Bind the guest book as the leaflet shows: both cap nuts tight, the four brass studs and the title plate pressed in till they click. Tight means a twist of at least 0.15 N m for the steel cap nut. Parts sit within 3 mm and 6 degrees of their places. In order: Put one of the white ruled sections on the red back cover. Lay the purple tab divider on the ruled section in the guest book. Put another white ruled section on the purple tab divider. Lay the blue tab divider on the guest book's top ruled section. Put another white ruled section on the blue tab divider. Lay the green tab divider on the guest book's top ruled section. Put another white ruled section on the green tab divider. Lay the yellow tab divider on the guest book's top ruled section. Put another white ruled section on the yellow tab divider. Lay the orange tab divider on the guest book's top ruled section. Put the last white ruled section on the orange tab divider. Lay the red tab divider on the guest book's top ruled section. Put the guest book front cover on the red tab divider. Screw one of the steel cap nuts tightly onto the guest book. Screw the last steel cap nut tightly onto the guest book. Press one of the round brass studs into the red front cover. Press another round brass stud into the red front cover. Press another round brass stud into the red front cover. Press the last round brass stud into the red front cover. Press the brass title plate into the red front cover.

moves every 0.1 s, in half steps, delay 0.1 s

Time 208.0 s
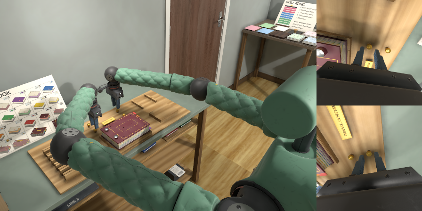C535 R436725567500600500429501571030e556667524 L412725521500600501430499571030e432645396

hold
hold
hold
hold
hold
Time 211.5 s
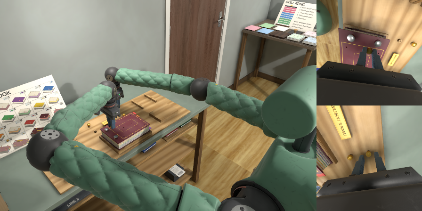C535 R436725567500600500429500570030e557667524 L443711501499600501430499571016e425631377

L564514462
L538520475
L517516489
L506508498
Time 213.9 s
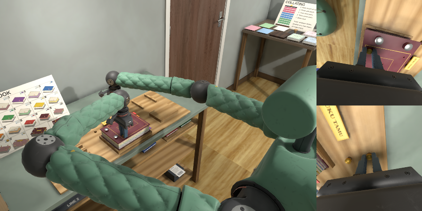C535 R436731567500600500430500571016e557671524 L456717493500600500430500571016e424632374

L502498500500500500514
hold
hold
R504492498 L502492500
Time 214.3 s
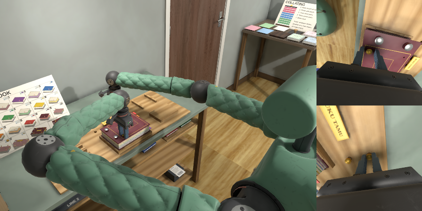C535 R436731567500600500430500571016e557671524 L456718493500600500430500571030e424632374

R504486498 L502482500
R507472491 L492472507
R517456479e498486500 L475464518e507500518
R532442462e523482519 L452470535e512504533
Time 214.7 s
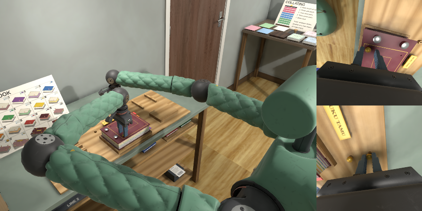C535 R437728566500600500430500571016e558670524 L454714494500600500430500571030e424631374

R547434445 L429482553e515512547
R558436432 L416494564e518526559
R565442420 L406498570e520536565
R567460416 L404500568e525538573
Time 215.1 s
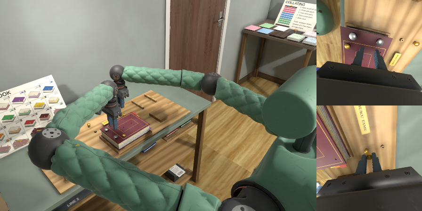C535 R446715555499600501430499571016e571665533 L439711505500600499430501571030e426631379

R567476414 L404500568e529540576
R555496426 L408506566e535544584
R541510447 L408518566e542554593
R522516471 L414532562e548564595
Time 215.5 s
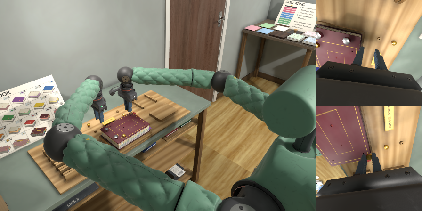C535 R459712539499600501430499571016e585666540 L419712519501600499430501571030e431636392

R509510487 L418544557e557568601
R504506494 L431550547e560568596
L450544533
L471530518
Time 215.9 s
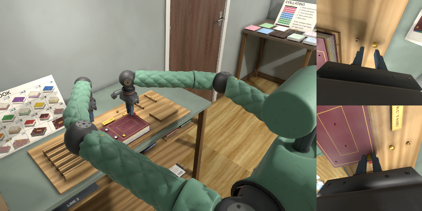C535 R460715537500600500430500571016e587668541 L403722530501600499430501571030e439646407

L488512507
L498504500
hold
hold
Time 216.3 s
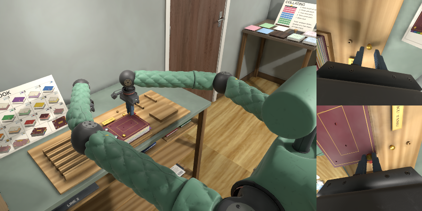C535 R461715537500600500430500571016e588668541 L401725532500600500430500571030e442650412

hold
hold
R500496496
R498496494 L502496496
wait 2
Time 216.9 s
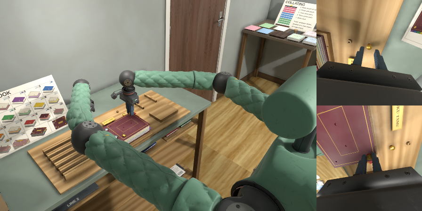C535 R460715537500600500430500571016e587668541 L401725533500600500430500571030e442650412

hold
R502500498 L502516496
R502502498 L500534494
R502504498 L500532494
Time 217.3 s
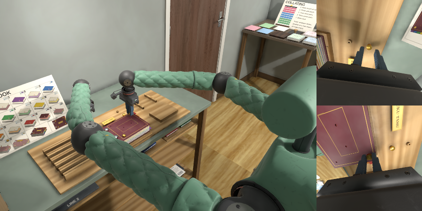C535 R460715537500600500430500571016e587668541 L401726532500600500430500571030e442651412

R500506498 L502514496
R500506496
R502506496 L502496496500500500470
R500506498
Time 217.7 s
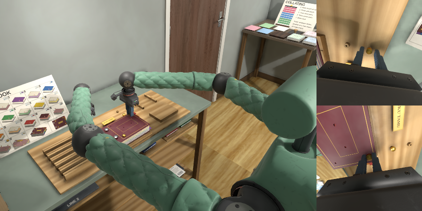C535 R460717537500600500430500571016e587669541 L401731532500600500430500571030e442654412

R500506498
hold
hold
R500502498
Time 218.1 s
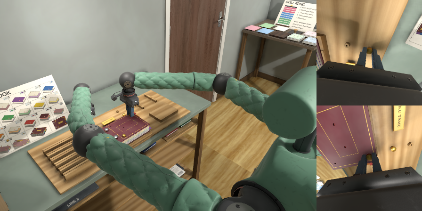C535 R460717537500600500430500571016e587669541 L401731532500600500430500571016e442654413

R500500498
hold
hold
R502498498
hold
hold
L502498496
R502496498
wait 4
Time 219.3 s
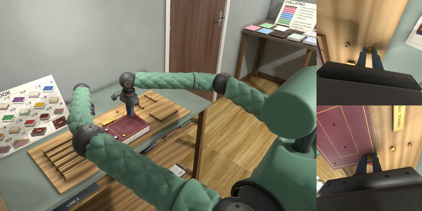C535 R460717537500600500430500571016e587669541 L401731532500600500430500571016e442654413

hold
hold
hold
R502496498500500500515
R502496498500500500514
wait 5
